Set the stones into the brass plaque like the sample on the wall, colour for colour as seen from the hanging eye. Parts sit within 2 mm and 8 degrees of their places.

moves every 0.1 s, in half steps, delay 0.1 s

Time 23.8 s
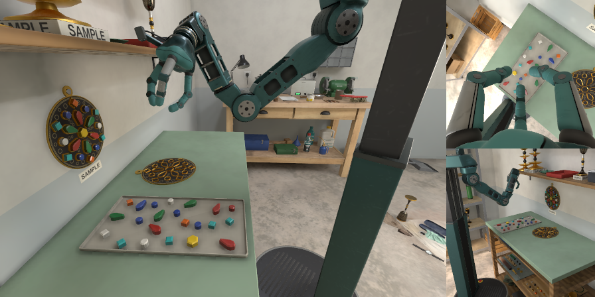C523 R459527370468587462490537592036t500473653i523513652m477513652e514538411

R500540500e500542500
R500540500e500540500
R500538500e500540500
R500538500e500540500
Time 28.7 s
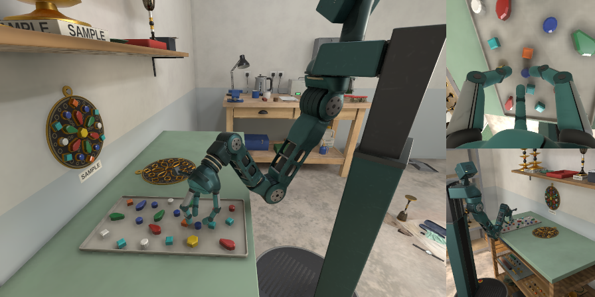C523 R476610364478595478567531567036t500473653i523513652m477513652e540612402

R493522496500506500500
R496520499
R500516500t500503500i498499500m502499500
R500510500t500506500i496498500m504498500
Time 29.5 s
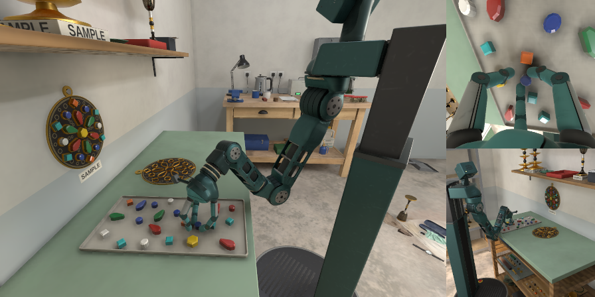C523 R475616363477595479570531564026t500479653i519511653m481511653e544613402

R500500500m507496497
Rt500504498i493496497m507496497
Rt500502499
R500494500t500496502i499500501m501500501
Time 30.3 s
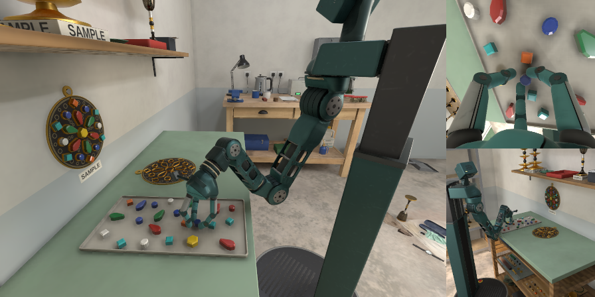C523 R474613364477595479571531564024t500482652i518510653m482510653e542612402

R455480573500514500500i497498499
R441488594500518500500
R433496606500520500500
R430498609500520500500i497498498m503498498
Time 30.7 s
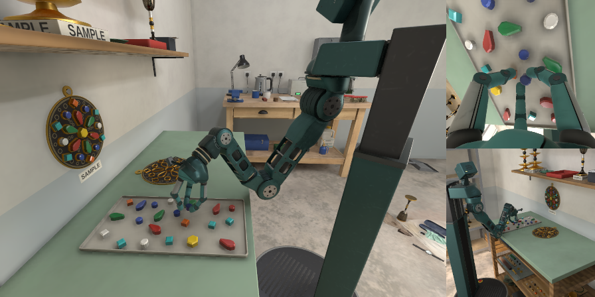C523 R465608379475595482577531556023t500481653i518510654m482510653e535609407

R429498611500522500500m504498498
R429500611500522500500i496498498
R429500611501522503500
R429500611501520503500i496498498m504498498
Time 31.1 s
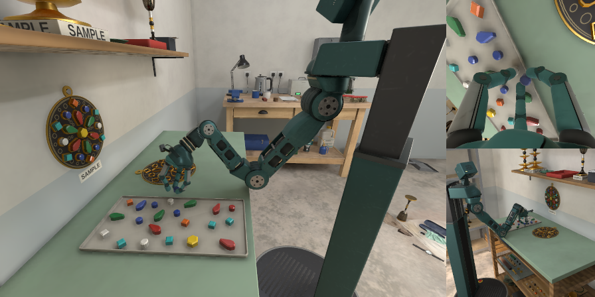C523 R450608403474595485585530544023t500481653i518510653m483510653e527605417

R429500611502520501500
R429500611502522501500
R430500609501522503500m505497498
R430498609501522503500i496497498
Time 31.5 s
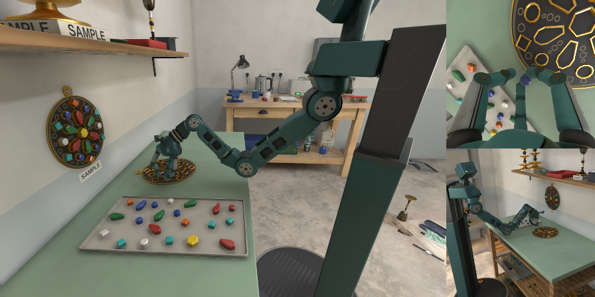C523 R434608427472595490590530530023t500481653i517510653m483510653e519597427

R429498611502522501500
R431500606502520501500i495497498
R439502594501518503500
R453502573501514503500
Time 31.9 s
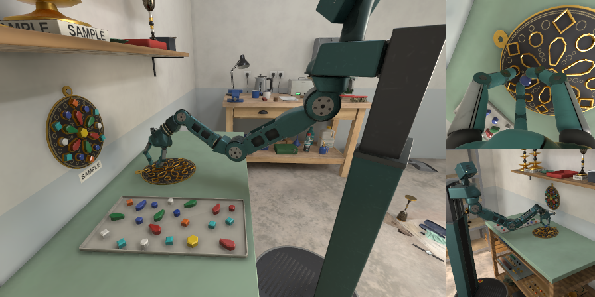C523 R419608451471595494594530516023t500481653i517510653m483510653e511584437

R467504548501510503500
R481508525501506503500
R491514509m506497498
R497514501i494497498
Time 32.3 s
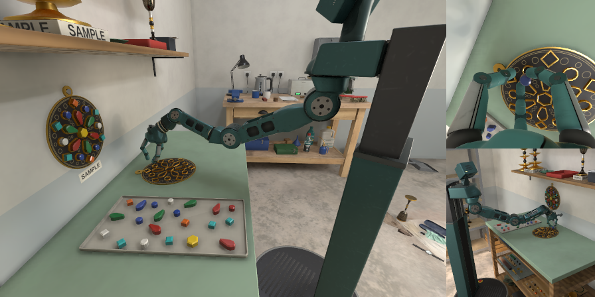C523 R412609463469595497595531508023t500481653i517510653m483510653e506574443

R501508498500500500500
hold
hold
R498508499
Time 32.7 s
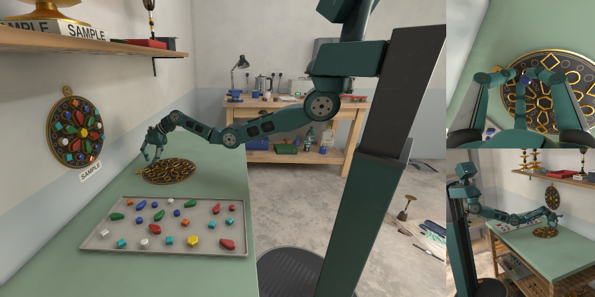C523 R412611463469595497595531508022t500481653i517510653m483510653e507574443

R497518501500502500500i494497497
R497520501m506496497
R500518500
R501512498m507496497
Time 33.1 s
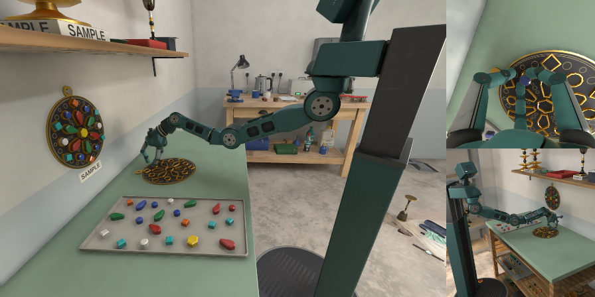C523 R411614463469595497595531507022t500481653i517510653m483510653e507575442

R501508498t500497500i496498498m504498498
Rt500493500i501501498m499500498
R500508500t500493500i502501498m498501498
Ri503502499m498501499
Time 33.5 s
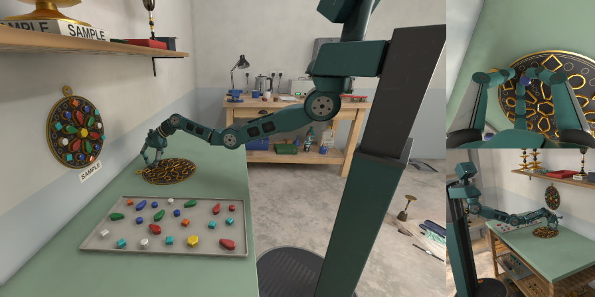C523 R411615463469595497595531507025t500478653i517510652m482510652e507575442

Ri504502500m498501499
Ri505503502m498501500
Ri506503502m497501501
Ri506504503
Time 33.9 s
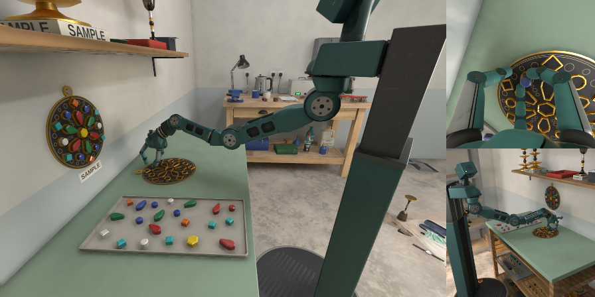C523 R411616463469595497595531507031t500474653i518511649m480512651e507575442

Ri507504503
hold
Ri508504504
Ri508505504
hold
R501502503i509505504
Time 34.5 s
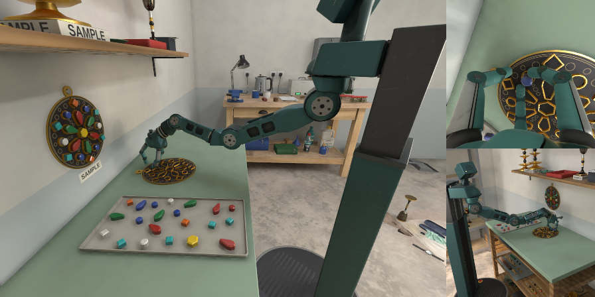C523 R411615463469595497595531507034t500474653i520512651m478513652e507575442

R501496503
R500486500i503502502
R500476500i498499499
R500474500i495497498
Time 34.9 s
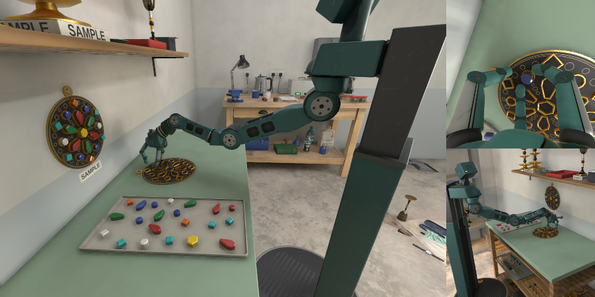C523 R411614463469595497595531507040t500474653i528516655m478513652e507575442

R500478500
R500488500
R500496500
hold
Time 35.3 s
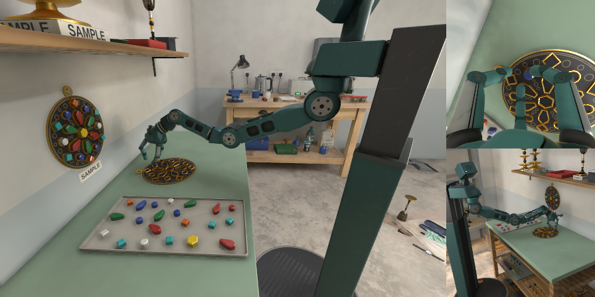C523 R411610463469595497595531507036t500474653i524514653m478513652e506574443

hold
R504492489501496498500t500502499i498499499
R508486475501492496500t500505498i494497497m505497498
R514488450504486495500t500502500i498499500m501499501
R522494427504480493500t500501500i498499500m501499500
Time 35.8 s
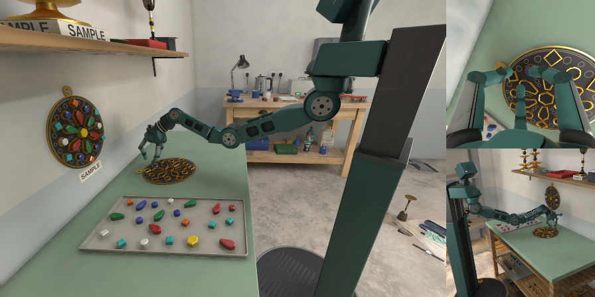C523 R412608461470595497595530510033t500476652i521512652m479512652e506574442

R529496406506474489500t500503499i495497499m504497499
R534500391506468487500t500500501i500500501m501500500
R537500384505466485500t500503500i497498499m504498499
R537502382505466485500t500498501i503502501m498501501
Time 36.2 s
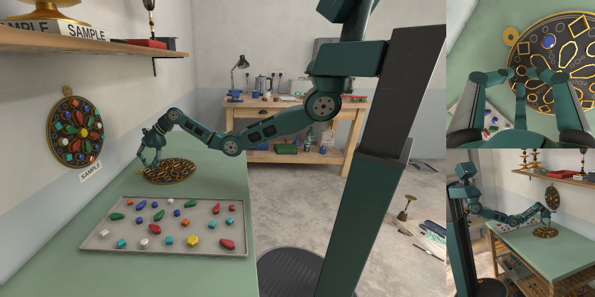C523 R418608442477597496593523529025t500478651i518510651m482510651e507580433

R537500384504466487500i502501501m498501501
R537502382506466487500
R537500384507468485500
R536502385505468485500
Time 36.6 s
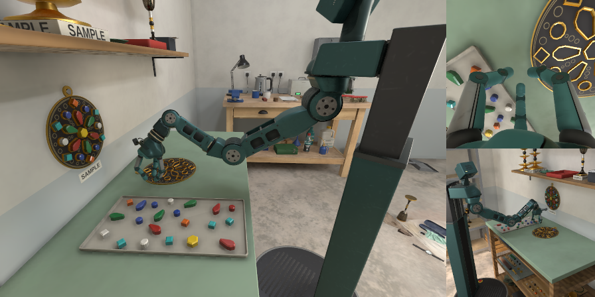C523 R427608416488599497584512552029t500476652i520511652m481511652e507583422

R532500399504470487500
R526502414504476489500
R520504439503482492500
R513506460501488496500
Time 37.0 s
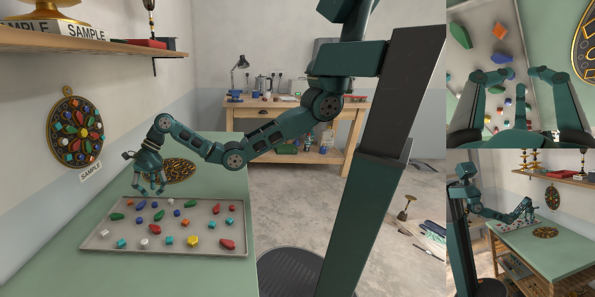C523 R434608394498600500572502569030t500476652i520512653m480511652e506582410

R507508479
R502510494
hold
hold
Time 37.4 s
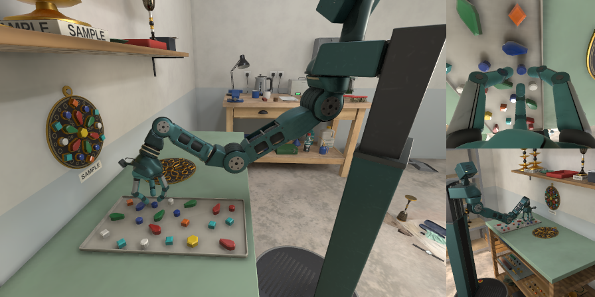C523 R436610389500600500568500573030t500476652i520512653m480511652e506582408

R500500500
hold
R500502500
R499516502
R499530502
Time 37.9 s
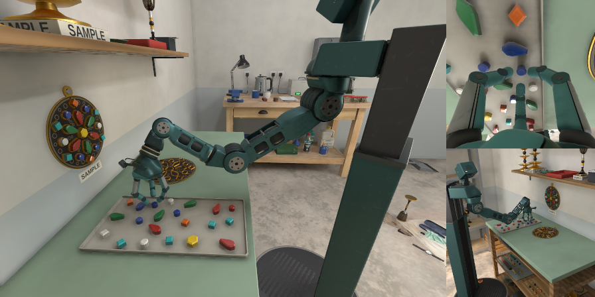C523 R436611389500600500568500573030t500476652i520512653m480511652e506582408

R501530503501498498500
R500522500t500503500i497498500m502499500
R500512500t500505500i495497500m504498500
Rt500505500
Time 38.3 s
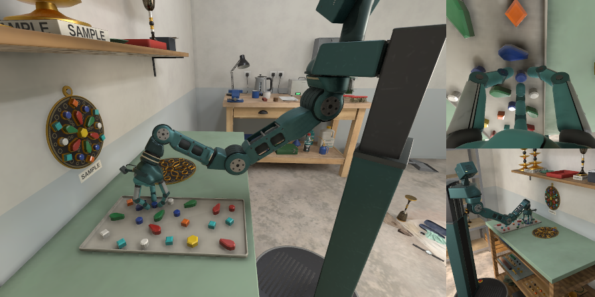C523 R436616389501600500568499574028t500478652i519511653m481511652e508584408

Rt500505500i495497500m504498500
Rt500505500i496498500m504498500
Rt500501499i498499499m501499499
Rt500503498i494497497m505497497
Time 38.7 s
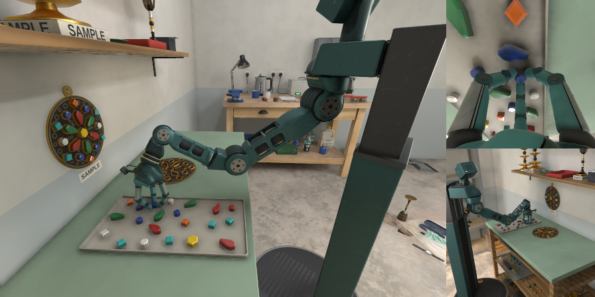C523 R436617389500600500568499574019t500483653i515509653m484509653e508585408

R500498500t500505497i492496495m507496496
R499486502t500505498i493496496
R501472504500502500500
R506466521500506500500
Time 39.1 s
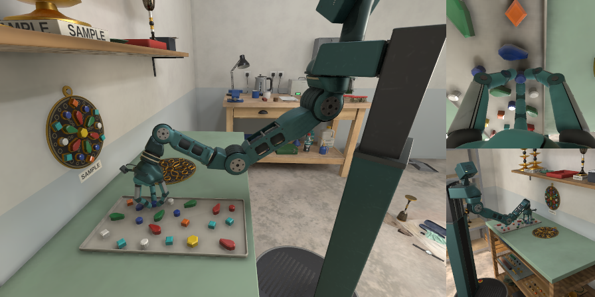C523 R436615389501600500568499574017t500483652i514508652m485509652e508584408

R511466542500510500500
R522476573500516500500
R529488598500522500500
R533496616498528499500
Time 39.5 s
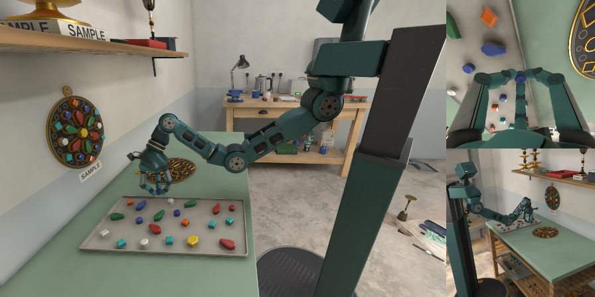C523 R439609401500600500574500567017t500483652i514508652m485509652e508585412

R534500625500528500500
R537502628501528498500
R536502626501530498500
R532502612501526498500
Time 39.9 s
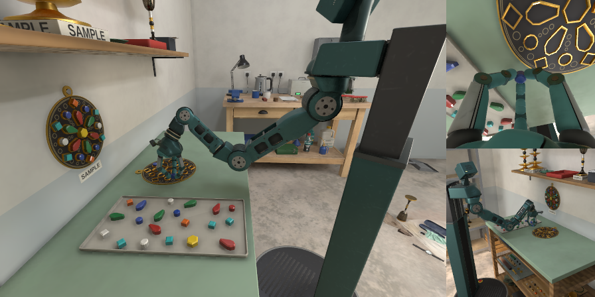C523 R447609428500600499587500550017t500483652i514508652m485509652e513590425

R527502595500522500500
R519504570502516501500
R513510544503510499500
R506512521501506498500
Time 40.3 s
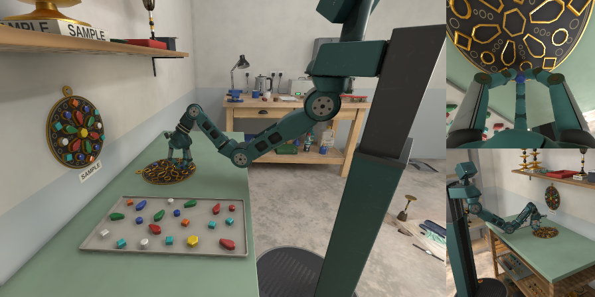C523 R452609446500600500593500536017t500483652i514508652m485509652e517592435

R502514507500502500500
R500510500
hold
hold
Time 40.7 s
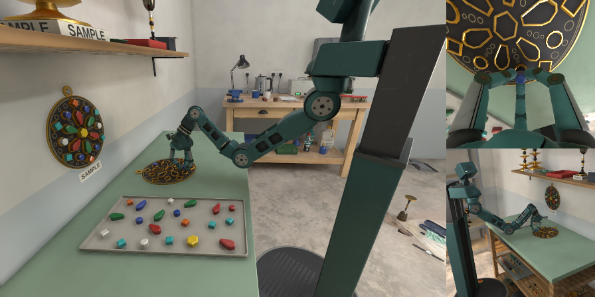C523 R452612448500600500594500535017t500483652i514508652m485509652e518594436

R500500500
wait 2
R502508501500502500500
R502516501
R502518501
R499516502
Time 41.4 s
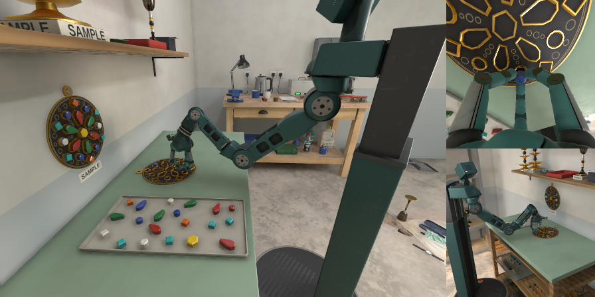C523 R452614448500600500594500534017t500483652i514508652m485509652e519595436

R499512502
R500510500t500503499i496497498m504497498
Rt500501499i499499499m501499499
Rt500499500i501500500m499500500
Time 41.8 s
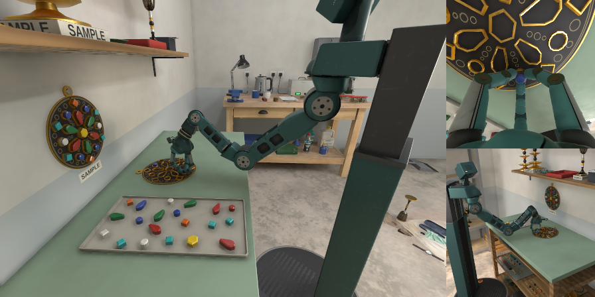C523 R452616448500600500594500534017t500483652i514508652m485509652e520596435

Rt500499500i501501500m499501500
Rt500498500i501501500m498501500
Rt500498500i502501500
hold
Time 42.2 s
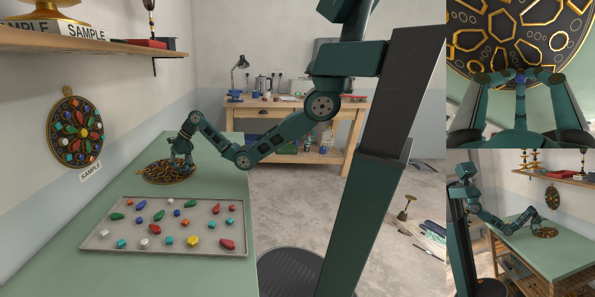C523 R452617448500600500594500534021t500481652i516509652m483510652e520596435

Ri502501500
Rt500499500
Rm499500500
Ri501501500
hold
Rt500499500
R500498500
R501486498
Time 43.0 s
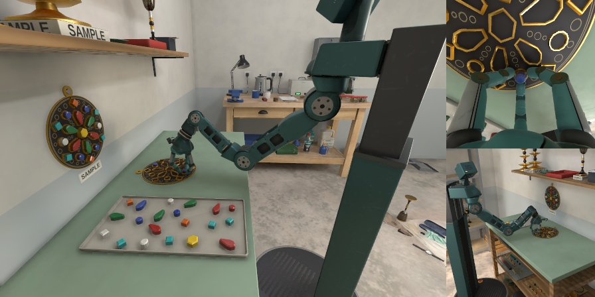C523 R452617448500600500594500534026t500479652i519511652m482511652e520596435

R503474492t500497500i503502500m497502500
R509470478500496500500t500491500i508505500m492505500
R518472460499492502500t500486500i512507500m487507500
R528478434497486503500t500484500i514508500m486508500
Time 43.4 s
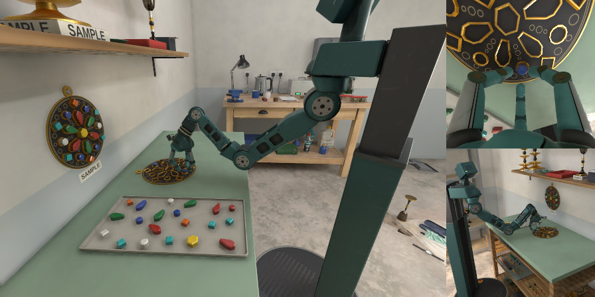C523 R454612445500600500593500536037t500473652i523513652m477513652e519595435

R540486412497482503500
R547492396497478503500
R550496388495476503500
R551498384495476503500
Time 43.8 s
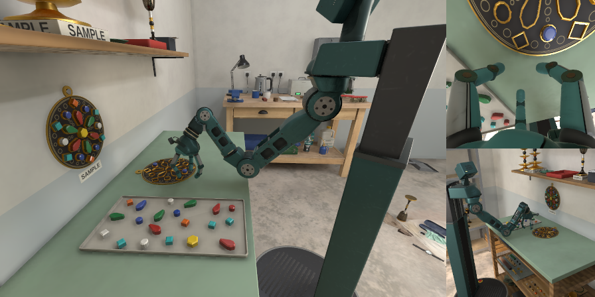C523 R462609425497600498587504548064t500459652i535520652m466520652e522600427

R551498384495476503500
R549498384495476503500
R549498385495476503500
R550500386495476503500
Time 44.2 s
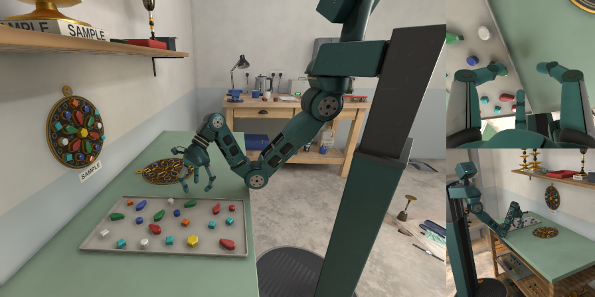C523 R473608400495600494577508563064t500459652i535520652m465520652e528605416

R551500384494476504500
R551498384494476504500
R550498386497476503500
R549498385497478503500
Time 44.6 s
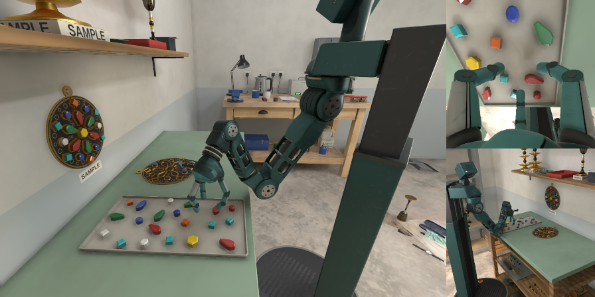C523 R484608375493599490564512576064t500459652i535520652m465520652e534608405

R548498387494478504500
R544500401495478503500
R538500416495482503500
R526502439497488503500
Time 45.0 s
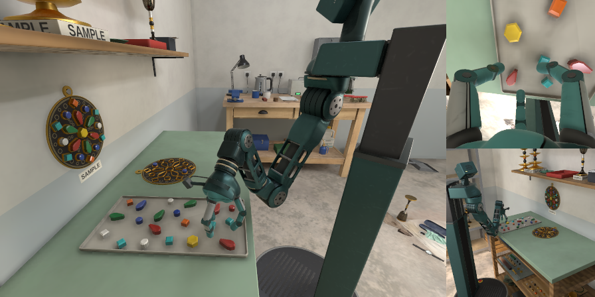C523 R494608352492599487551515585064t500459652i535520652m465520652e538609394

R518506460497492501500
R509508480
R502510494
hold
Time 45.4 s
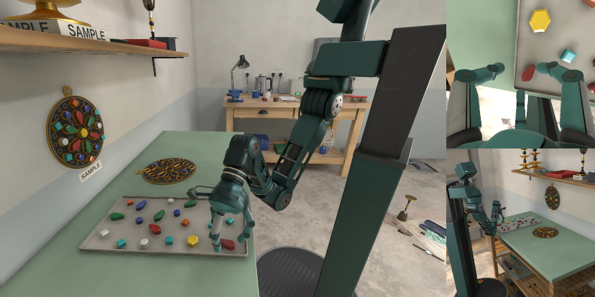C523 R497609344492599485547517587064t500459652i535520652m465520652e541609390

R499502502
hold
hold
R499514497500496500500
R497528495
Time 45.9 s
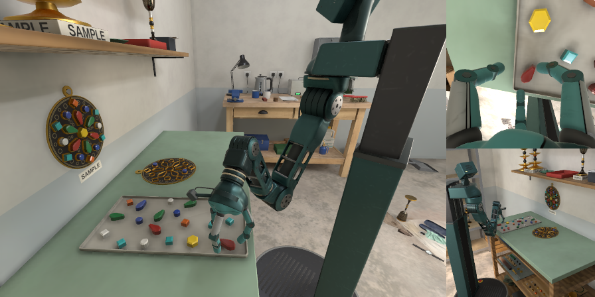C523 R497610344492599485547517587064t500459652i535520652m465520652e542609390

R497530497500496500500
R498520499t500502500i498499500m502499500
R500512500t500504500i496498500m504498500
Rt500504500
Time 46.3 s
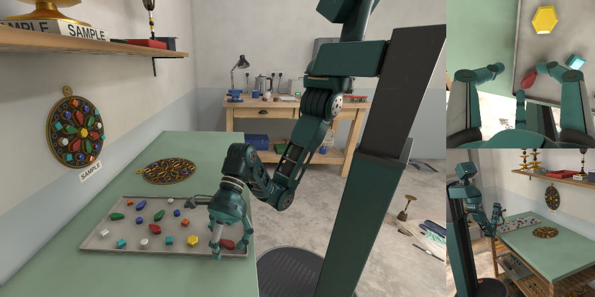C523 R497615344493599485544517588064t500459652i535520652m465520652e544611392

Rt500504500i496498500m504498500
Rt500504500i496498500m504498500
Rt500504500
Rt500501499i497498499
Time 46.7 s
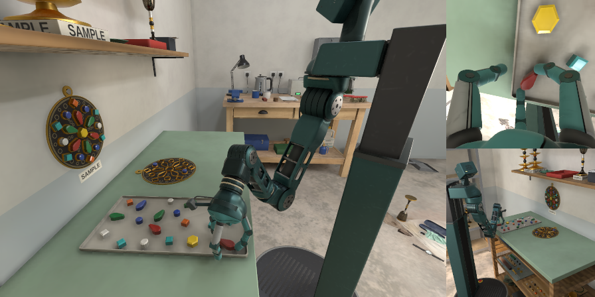C523 R497616344492599485544517588054t500465652i531518652m470518652e545612393

Rt500503499i494496498m506497498
R500498500
R499488502t500504500i493496498m507496498
R496474507500502500500i493496498
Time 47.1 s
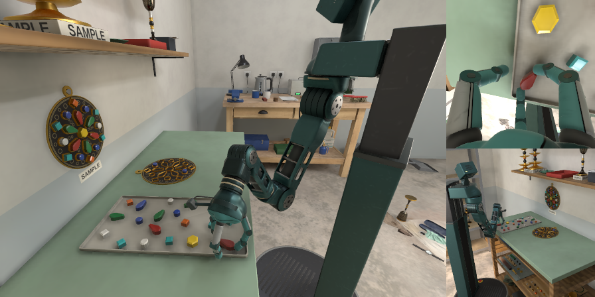C523 R497616344492599485544517588050t500468651i529517652m471517652e545611393

R487468519500504500500
R477470537500504500500
R465476562500508500500
R451484585500510500500
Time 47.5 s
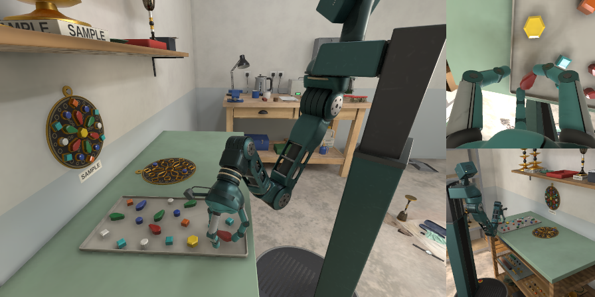C523 R494610348492598485546517587048t500471651i529517652m471517652e540609392

R441492601500512500500
R435496607500514500500
R434498611500514500500
R434500611502514501500
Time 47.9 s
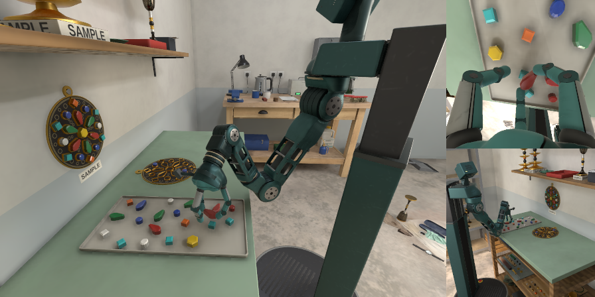C523 R482608368491598485554518583048t500471651i529517652m471517652e534608402

R436502611502514501500
R436500611500514500500
R434500611500514500500
R434498611502514501500
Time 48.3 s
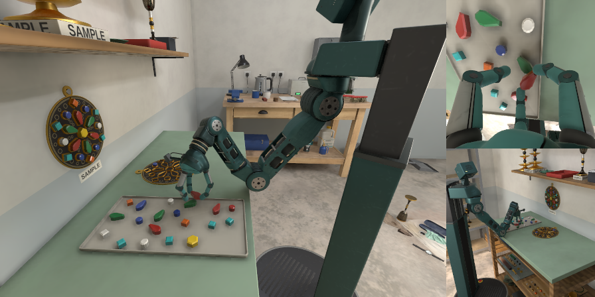C523 R468608392490598486562518577048t500471651i529517652m471517652e527605414

R434500611502514501500
R434500611501514503500
R434500611501514503500
R437500608502514501500
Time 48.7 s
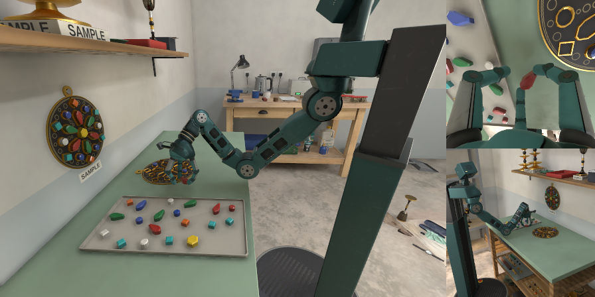C523 R454608416488598487569517570048t500471651i529517652m471517652e521598426

R443500597502512501500
R451500583501510503500
R463504559499508502500
R477508539500506500500
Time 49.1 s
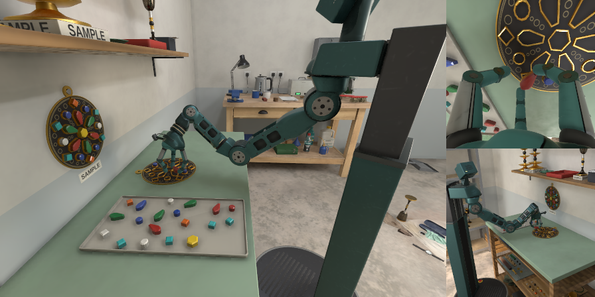C523 R441608437487598488575517563048t500471651i529517652m471517652e515589437

R488512517
R497512503
R499508497501500503500
R501504498
